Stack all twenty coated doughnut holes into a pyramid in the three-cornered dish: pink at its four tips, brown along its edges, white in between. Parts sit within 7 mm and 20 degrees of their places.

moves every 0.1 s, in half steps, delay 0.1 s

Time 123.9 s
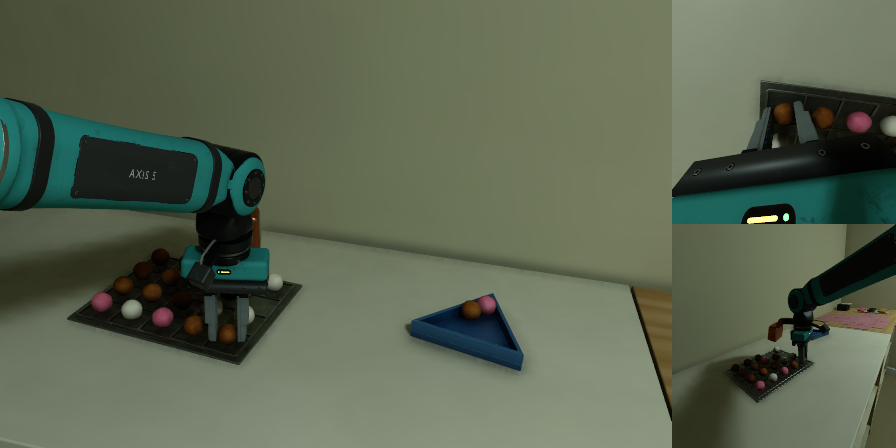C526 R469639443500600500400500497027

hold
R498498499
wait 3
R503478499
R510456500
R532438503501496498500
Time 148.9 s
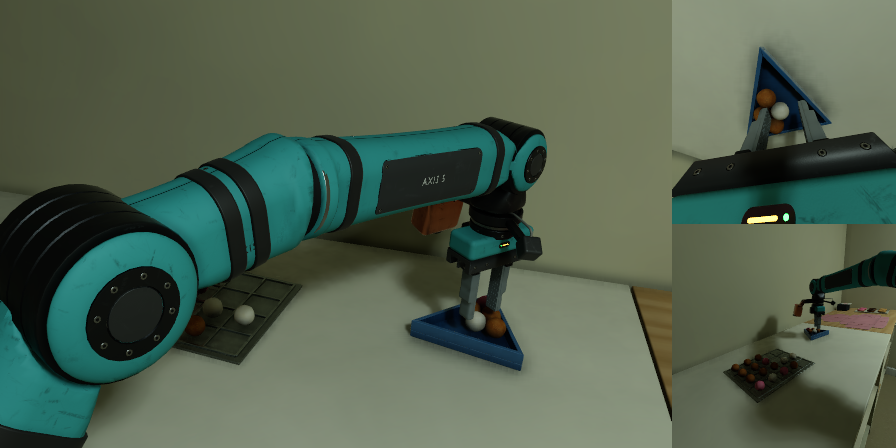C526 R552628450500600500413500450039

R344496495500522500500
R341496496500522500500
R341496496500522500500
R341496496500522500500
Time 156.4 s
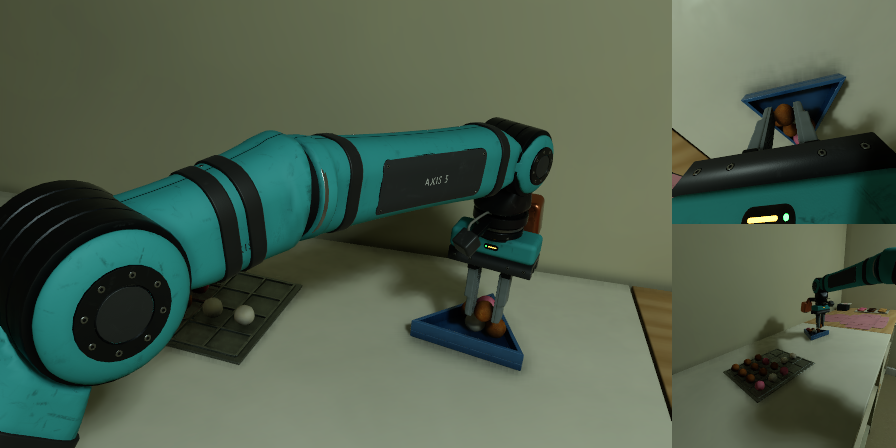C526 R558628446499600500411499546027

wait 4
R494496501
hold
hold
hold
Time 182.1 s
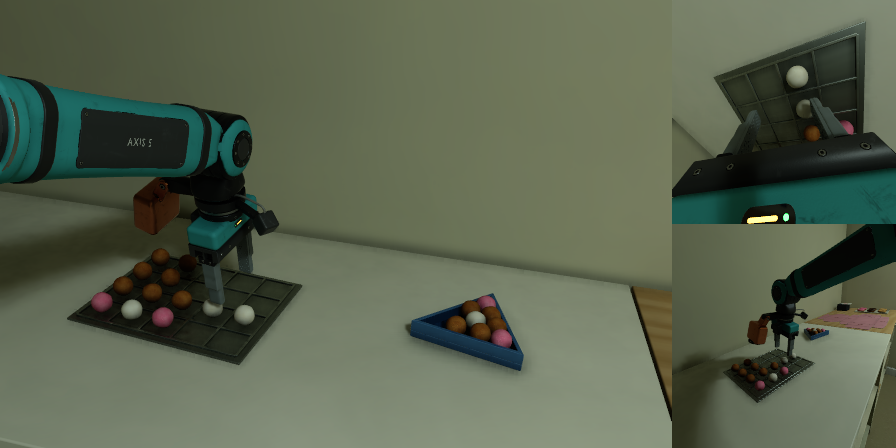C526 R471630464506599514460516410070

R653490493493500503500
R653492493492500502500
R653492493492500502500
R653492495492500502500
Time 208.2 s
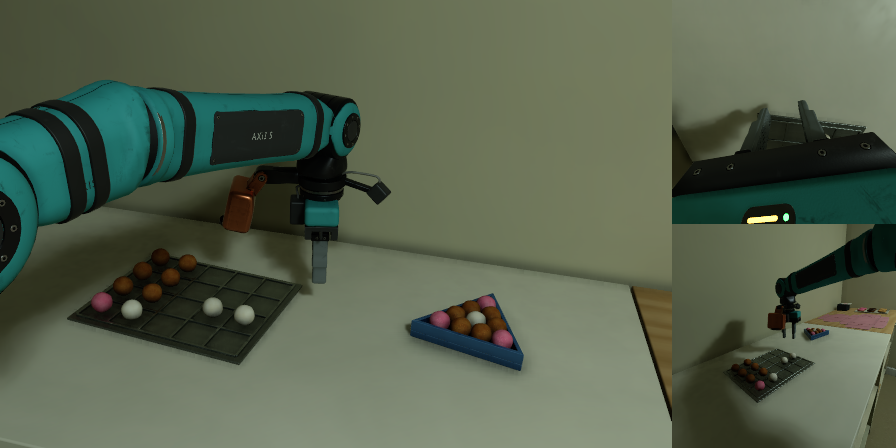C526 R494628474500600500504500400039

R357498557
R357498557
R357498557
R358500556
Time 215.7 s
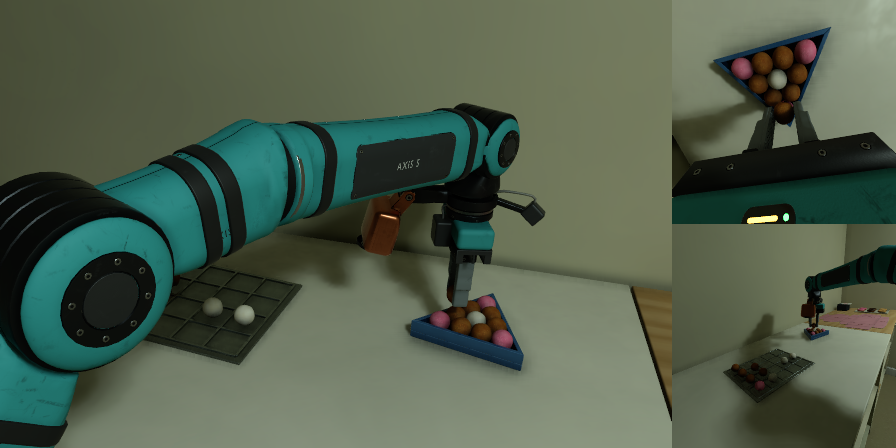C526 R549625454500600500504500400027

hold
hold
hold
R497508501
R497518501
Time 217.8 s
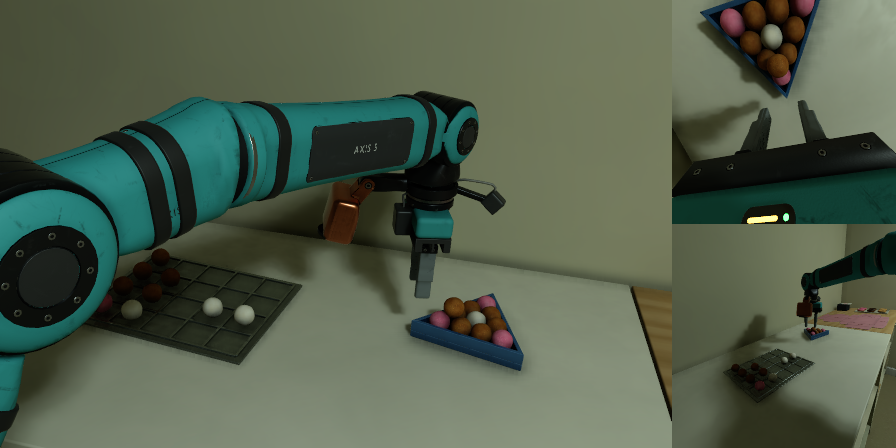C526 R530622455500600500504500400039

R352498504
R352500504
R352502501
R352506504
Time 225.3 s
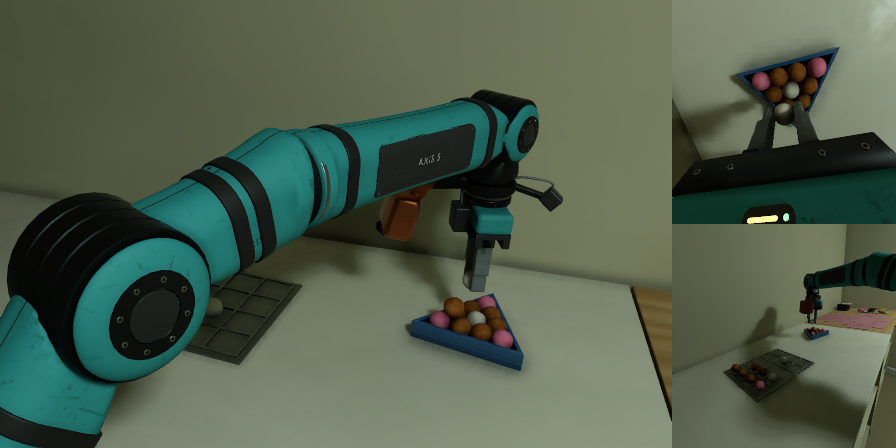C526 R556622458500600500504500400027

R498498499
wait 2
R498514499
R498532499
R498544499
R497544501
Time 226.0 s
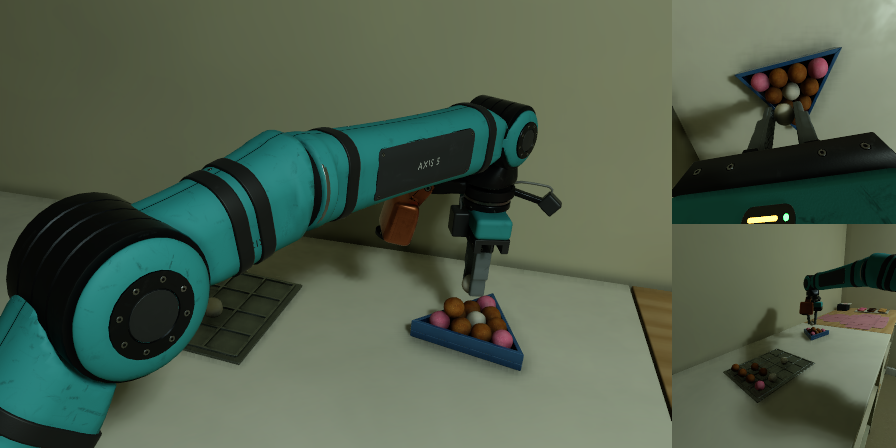C526 R556626458500600500504500400027

R497532501
R497520501500500500512
R498510499
hold
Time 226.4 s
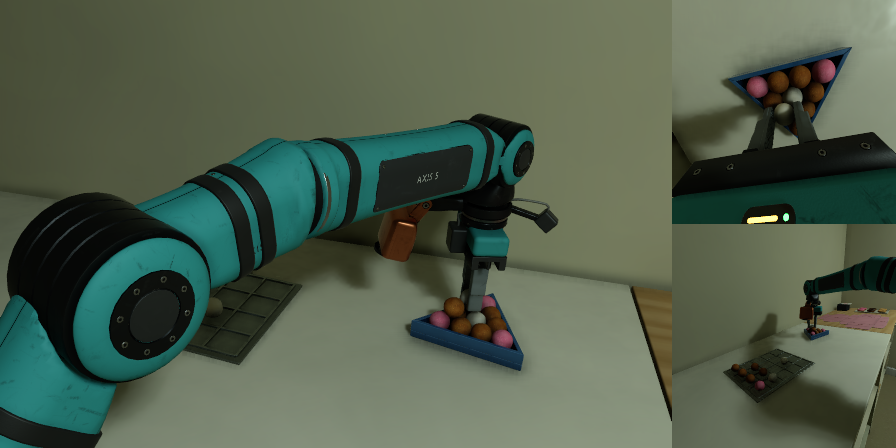C526 R556630458500600500504500400039

hold
R497494498
R494474498
R486454500
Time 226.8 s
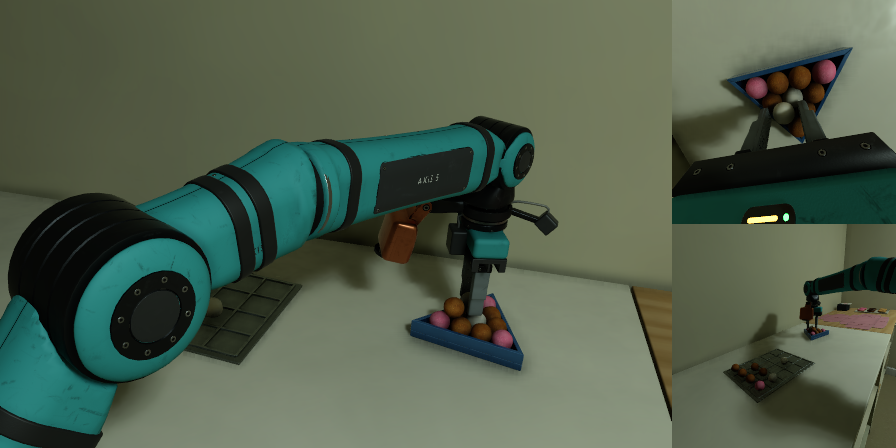C526 R556630458500600500504500400039

R456444501500504500500
R421450502500508500500
R384464503500514500500
R361476502501518498500
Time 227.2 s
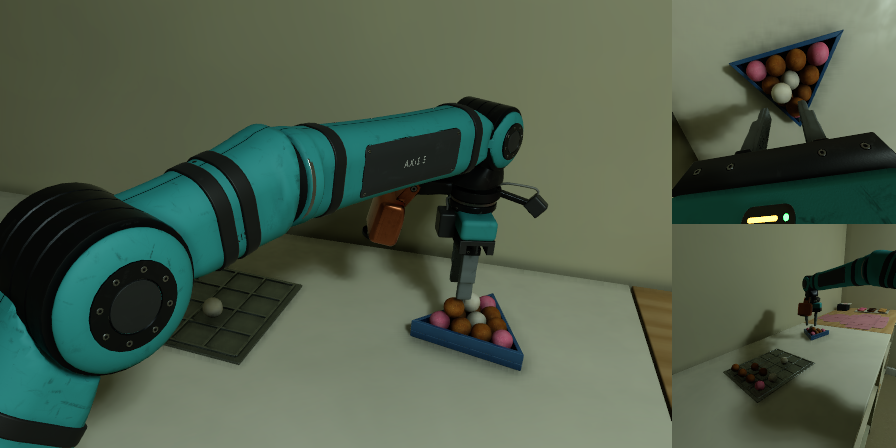C526 R547623458500600500501500400039

R348488503500522500500
R342494504500524500500
R341498503500524500500
R341500503500524500500
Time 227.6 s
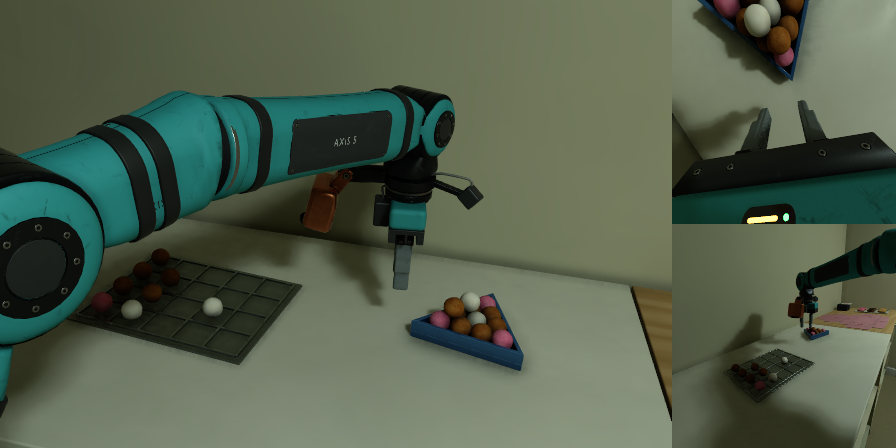C526 R523622459500600500489500401039

R341500503500524500500
R341502503500524500500
R341504503502522501500
R342508501501522503500
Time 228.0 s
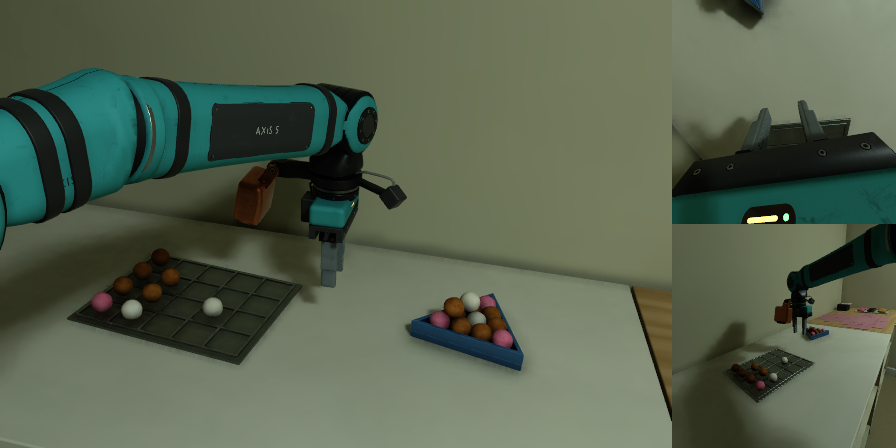C526 R499622459501600500476500403039

R344510502501522503500
R346516502501524503500
R356522501500524500500
R374526501500524500500
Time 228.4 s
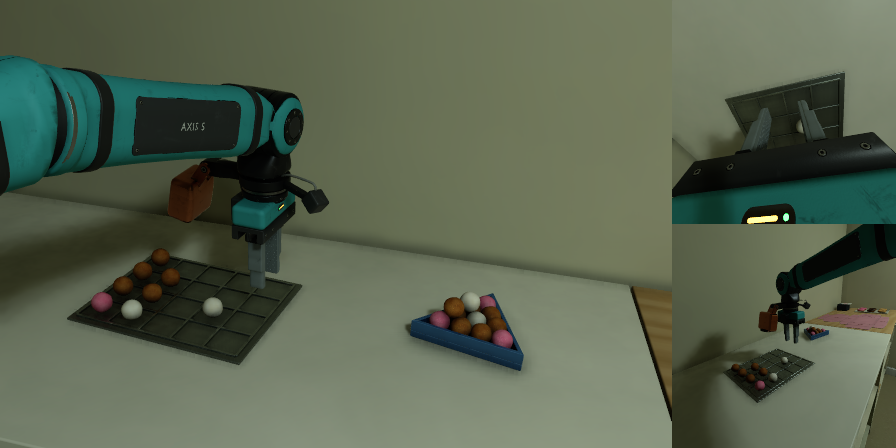C526 R475625460500600500464500407039

R403532500500520500500
R435532499502516501500
R464526500502510501500
hold
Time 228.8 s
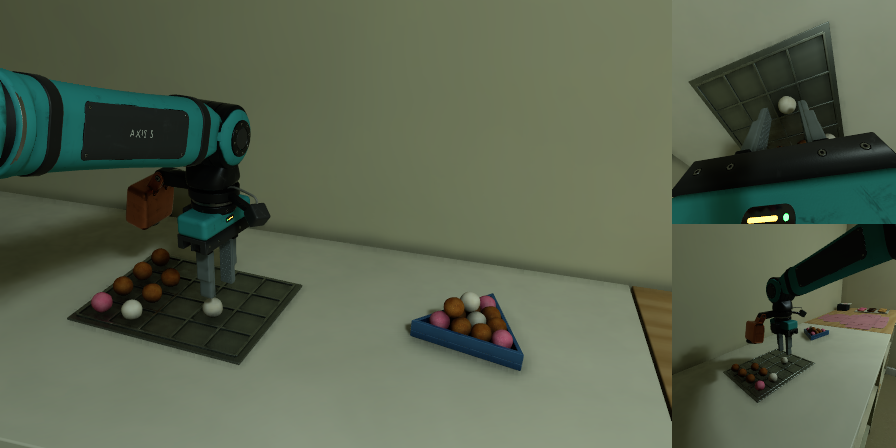C526 R463630460501600500455500410039

hold
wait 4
R502496497
R503496495
hold
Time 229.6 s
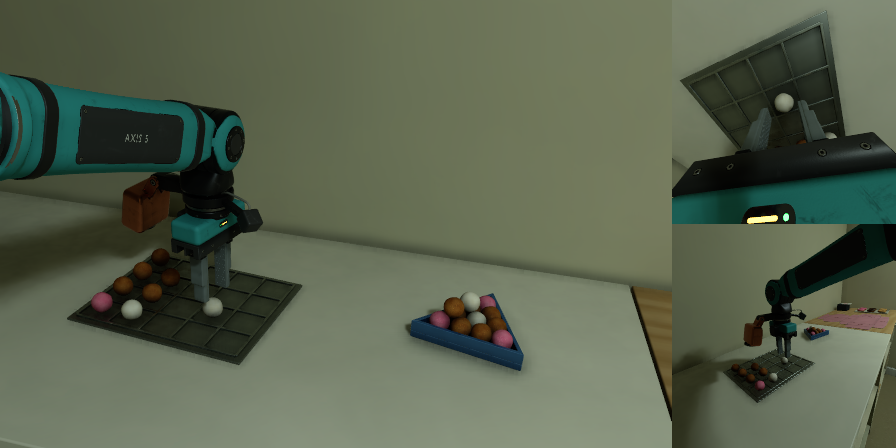C526 R461631460500600500454500411039

R502498497
hold
hold
R499518497
R499536497
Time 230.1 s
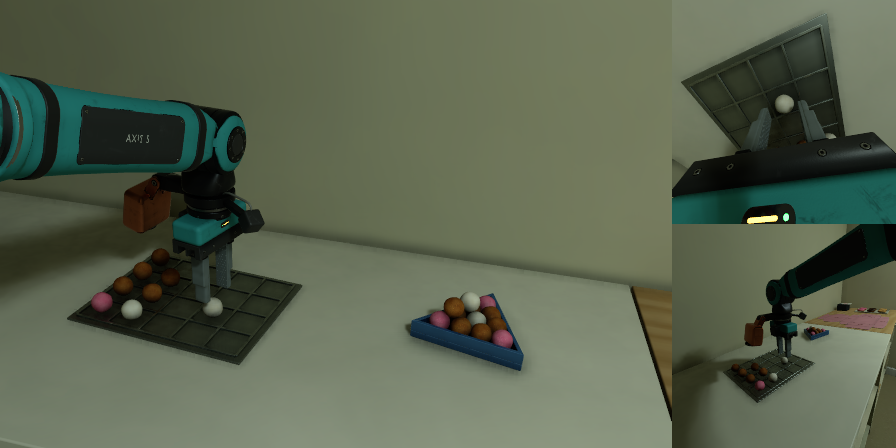C526 R462631460500600500454500411039

R499548497
R499544497
R499528497
hold
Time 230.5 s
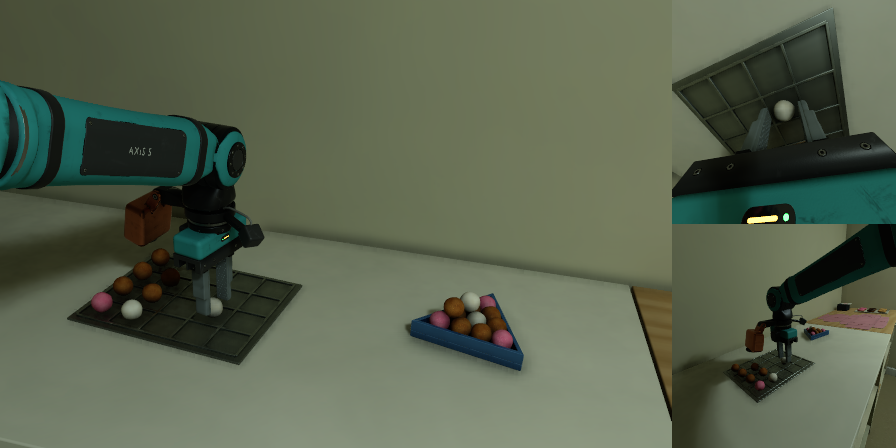C526 R462638460500600500454500411039

hold
R500500500500502500497
R500498500500502500496
hold
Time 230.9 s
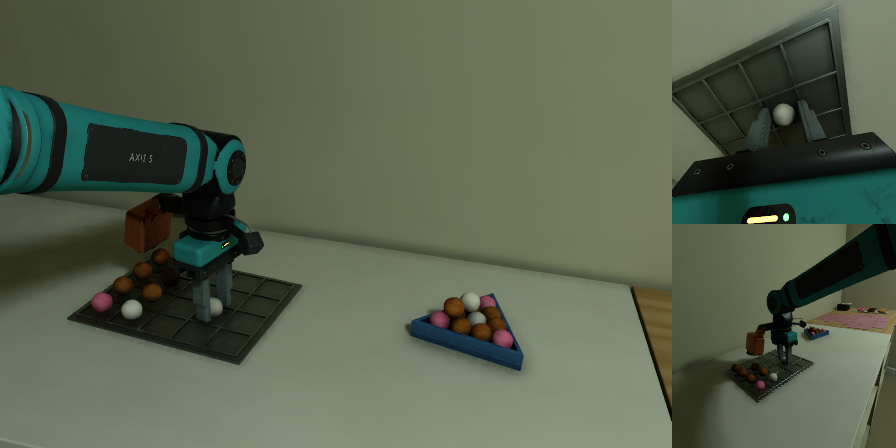C526 R461639460500600500454500411035

R499498497500500500497
hold
R499498497500500500497
hold
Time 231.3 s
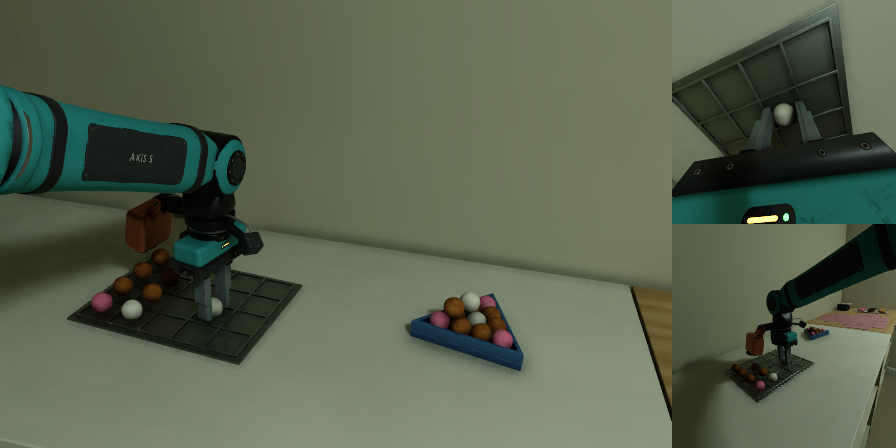C526 R461639460500600500454500411029

hold
hold
R501496498500500500497
R501496498500500500496
hold
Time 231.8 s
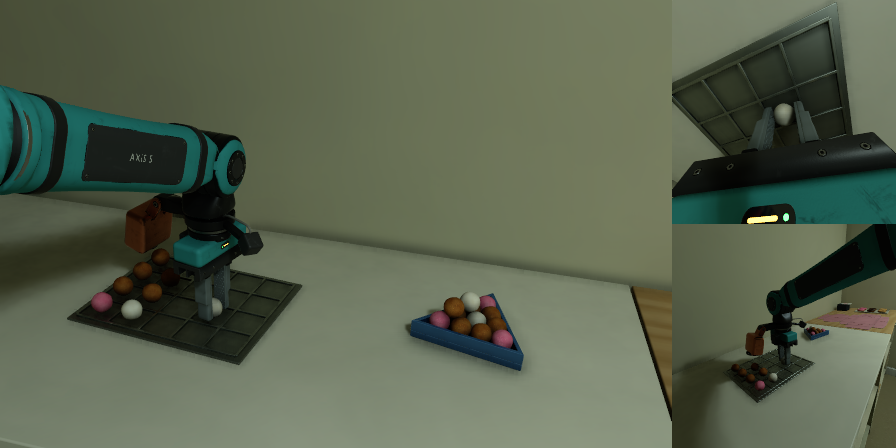C526 R461639460500600500454500411028

hold
hold
R502476497
R507454497
R523432494502504501500
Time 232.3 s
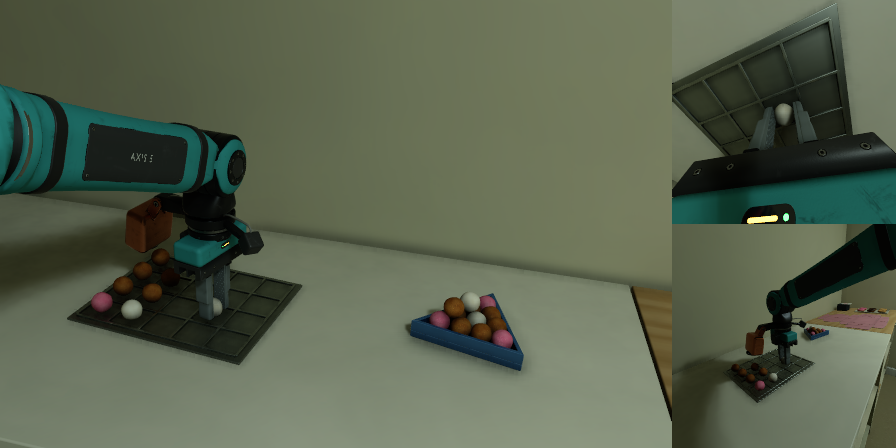C526 R462638460500600500454500411026

R546422493502508501500
R578424488500512500500
R606432487500516500500
R625448483500520500500
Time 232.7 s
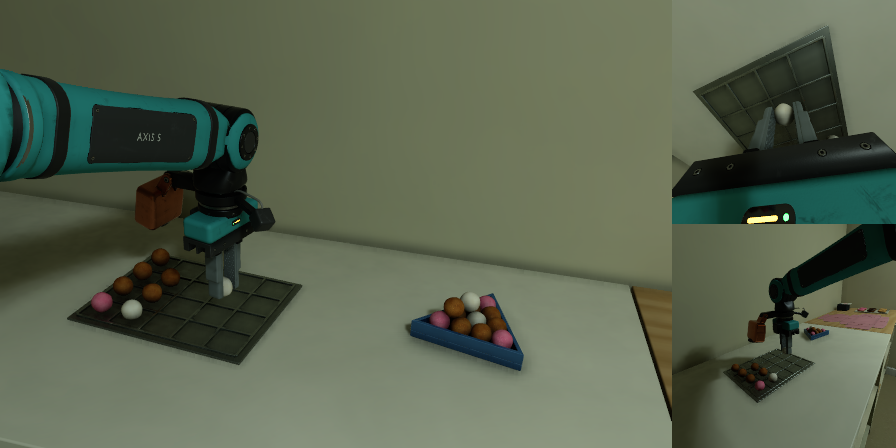C526 R469627459500600500450500413026

R635462483500520500500
R641474482500522500500
R642480480500520500500
R643488481498522499500
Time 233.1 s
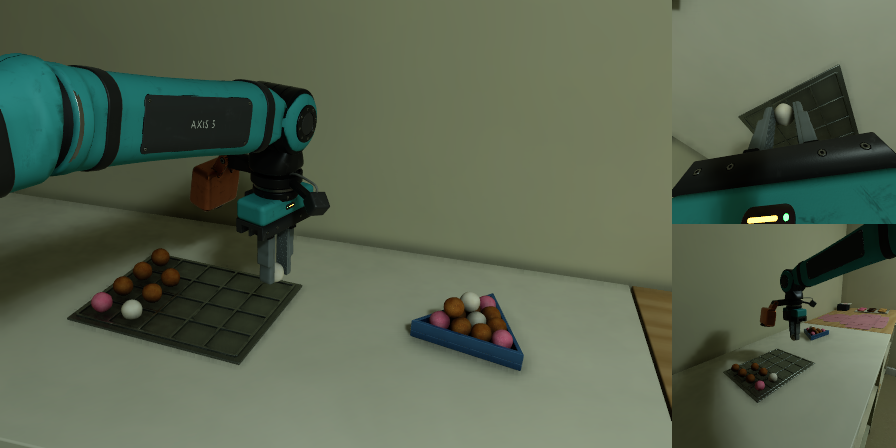C526 R490621457499600500441500419026

R643490481499520497500
R643494481499522497500
R643496481501520498500
R642498480500520500500
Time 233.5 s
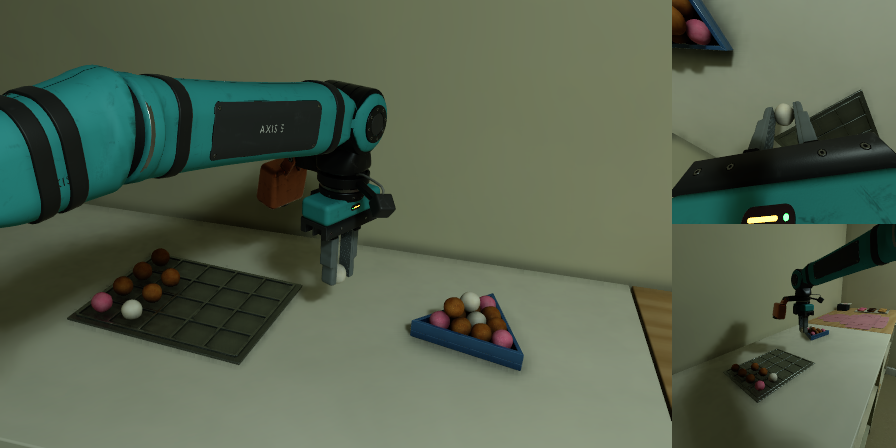C526 R512620455500600500432500427026

R642498480500520500500
R641498482500522500500
R639500484499522497500
R629500484499522497500
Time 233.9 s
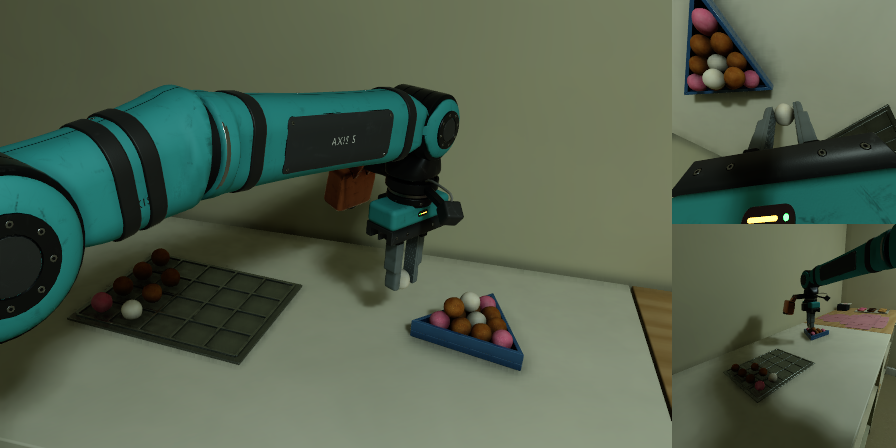C526 R534620452499600500424499435026

R618504486499520497500
R593506488500518500500
R567508490500514500500
R541506494
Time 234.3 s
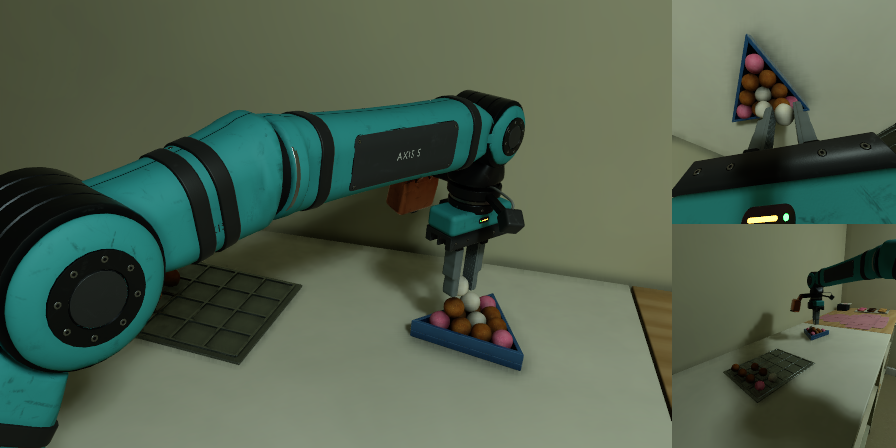C526 R552621451499600500417499444026

hold
R504498498499502497500
hold
hold
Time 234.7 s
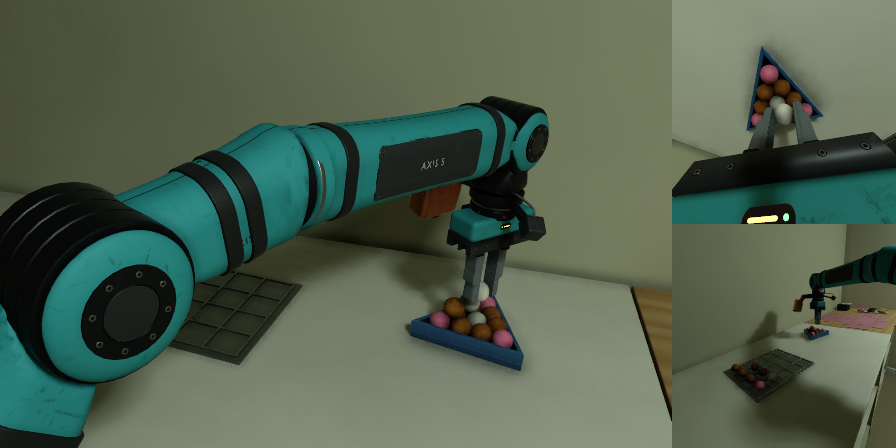C526 R556622450500600500416500446026

hold
hold
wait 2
R494498501
hold
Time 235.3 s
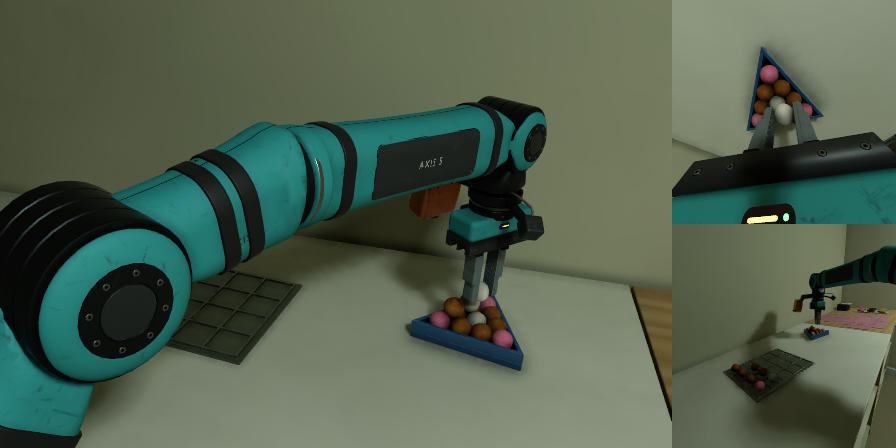C526 R556622450500600500416500446026

hold
R497496501
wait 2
R498514499
R498532499
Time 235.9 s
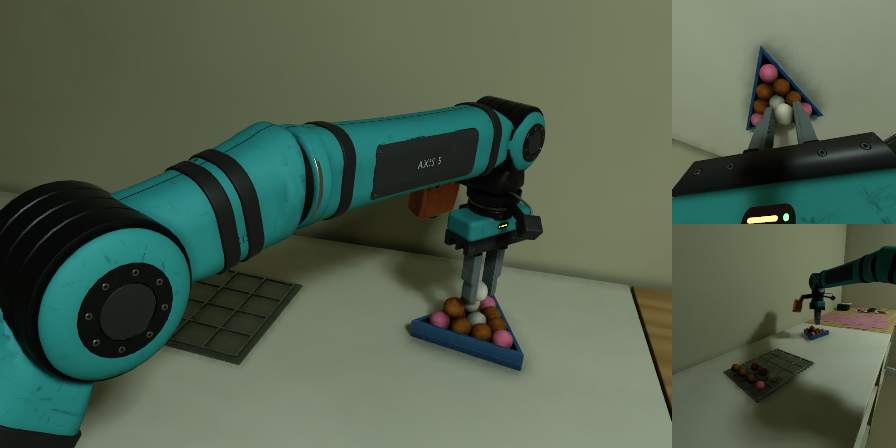C526 R556622450500600500416500446026

R498544499
R497542501
R496532499
R496522499502500501513
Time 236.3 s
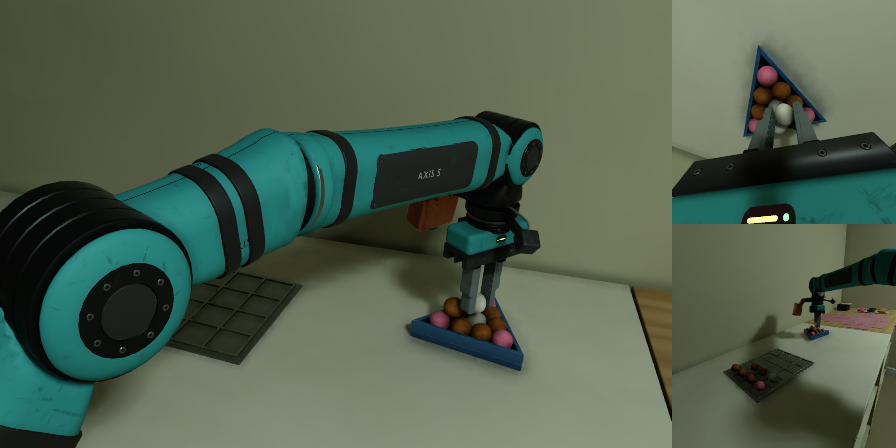C526 R556628450500600500416500446026

hold
hold
hold
R498494499
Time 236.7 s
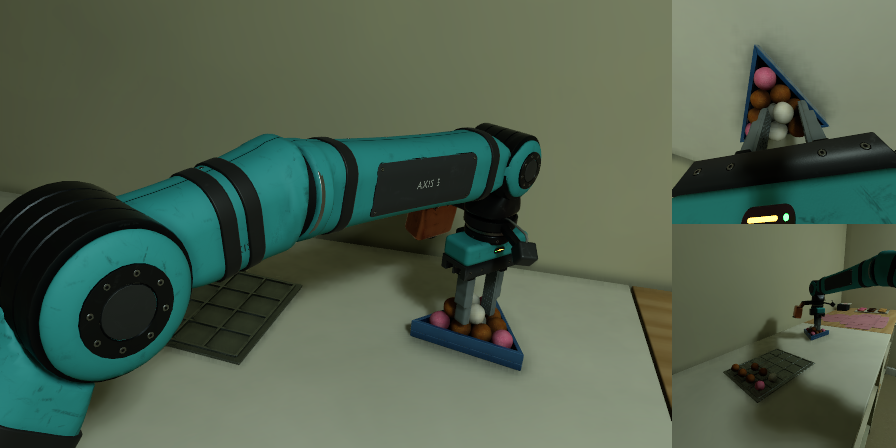C526 R556631450500600500416500446039

R496476499
R490456500
R461446500498498499500
R428448502498494499500
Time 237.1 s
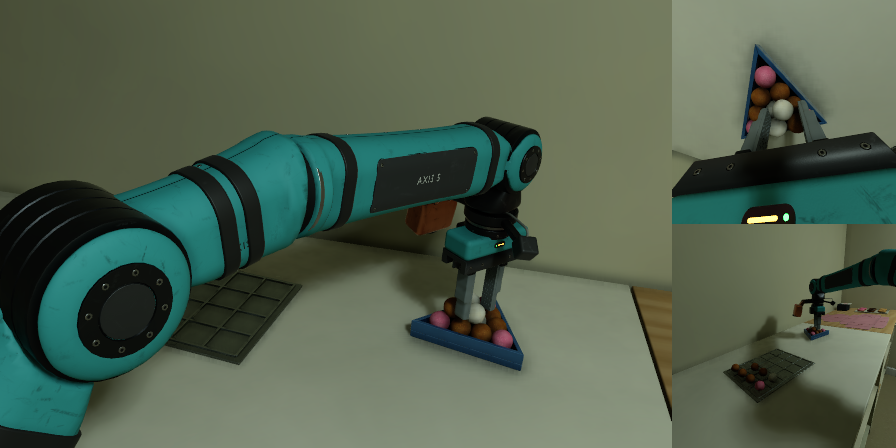C526 R555626450499600500416500446039

R392462506500490500500
R369476508500486500500
R356486509500484500500
R352492508500484500500
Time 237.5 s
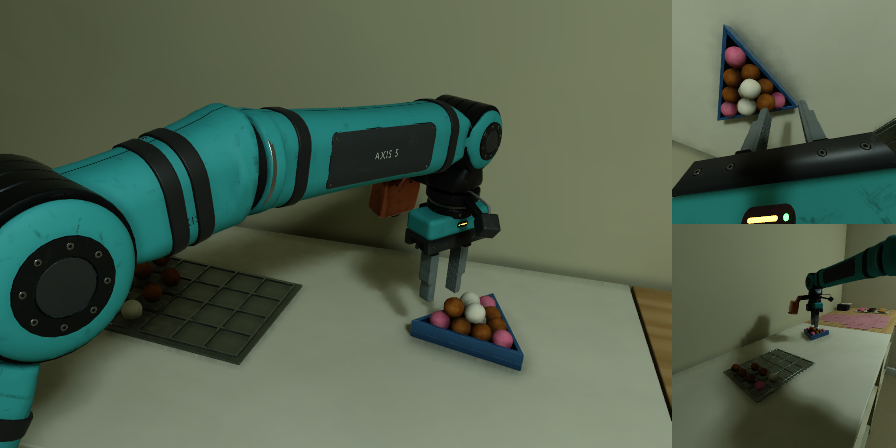C526 R537622451500600500419500441039

R350496507500482500500
R350498507500484500500
R350500507500482500500
R350498507502484501500
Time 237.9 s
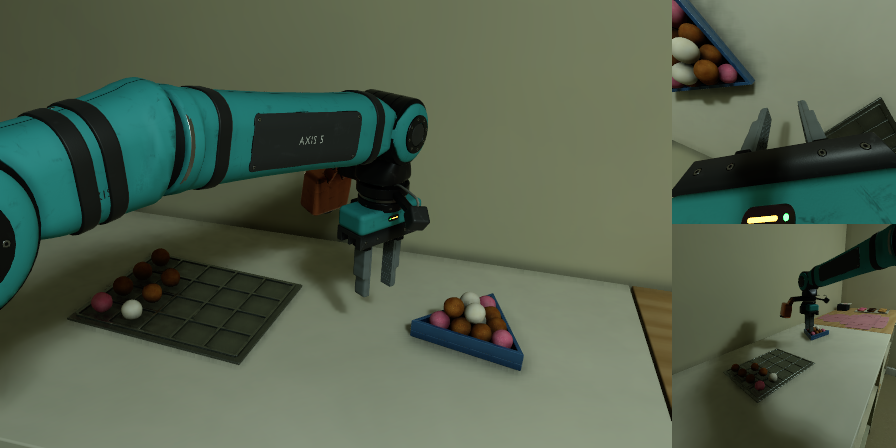C526 R514622452501600500425500434039

R350500507502482501500
R350500507502484501500
R352502508500484500500
R352502508499484502500
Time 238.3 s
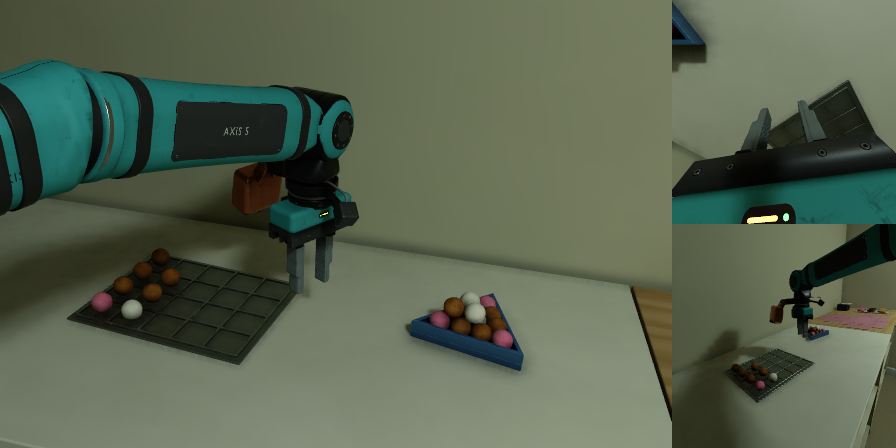C526 R491622453501600500432501427039

R352504508499482502500
R350504507501482503500
R351506505502482501500
R351506505502484501500
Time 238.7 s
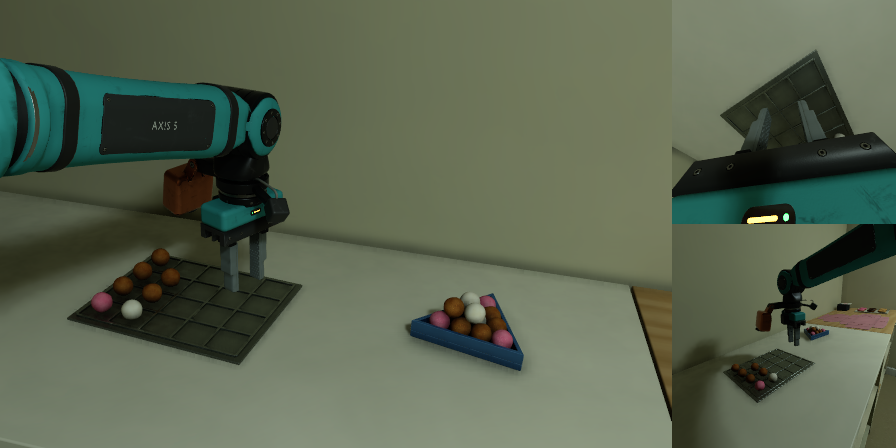C526 R468623455500600500439500421039

R353512506500484500500
R355514507499484502500
R366520505499484502500
R381524504501484503500
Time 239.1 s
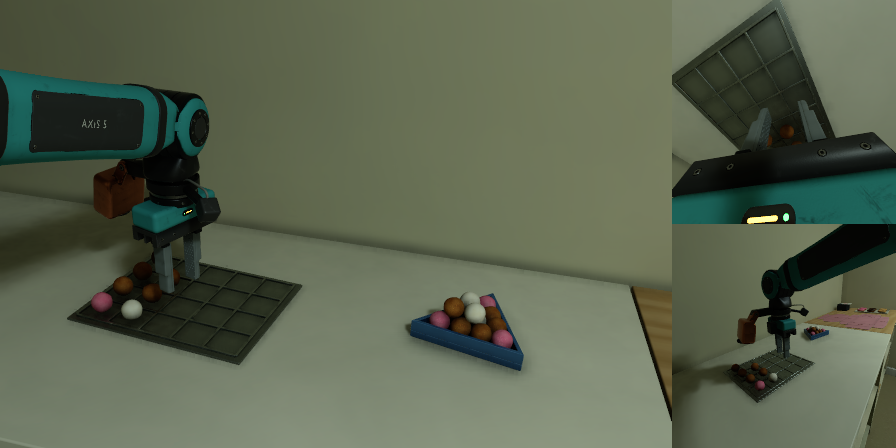C526 R445626456501600500446500416039

R410528501502486501500
R437528500502488501500
R464520500
hold
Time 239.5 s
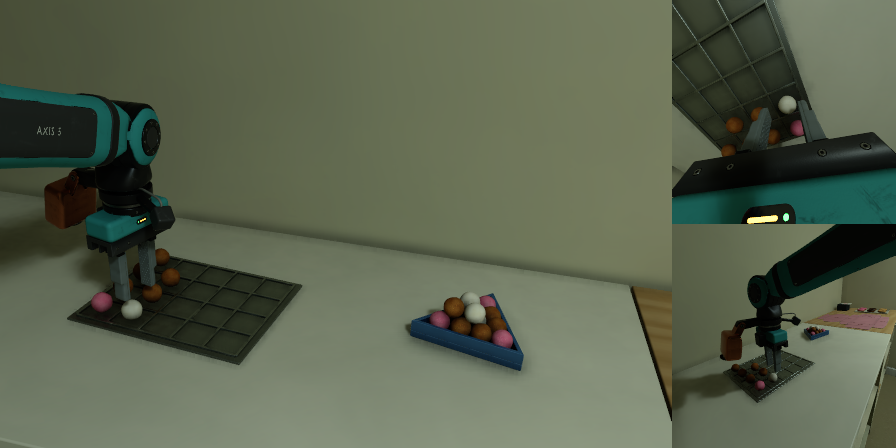C526 R433630456501600500452500412039

R494502498
hold
R501498498500498500500
hold
hold
